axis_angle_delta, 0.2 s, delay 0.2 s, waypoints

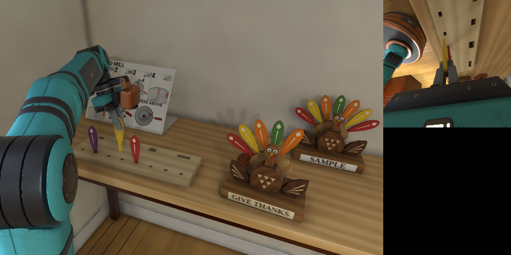R 591 307 174, 5 -33 -94, 99 15 0, 7. Camera -8 -260 606, 79 39 -48, 46 -89 4

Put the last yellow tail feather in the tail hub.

position: -3.6 -7.8 6.6; rotation: 0.98 0.16 -0.13 5.8; gripper: 0.0
